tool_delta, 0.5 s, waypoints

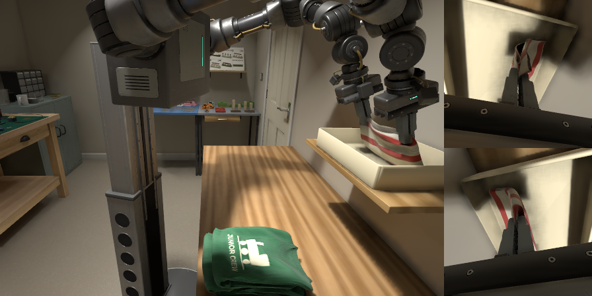R 439 161 549, 38 92 11, -92 39 -5, 3. L 431 160 709, 39 92 -6, 92 -39 5, 4. Base. Camera 566, 1 34 94, 100 -2 0

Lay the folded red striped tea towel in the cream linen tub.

R501525515488500501497 L502474516512500499502 B500500500
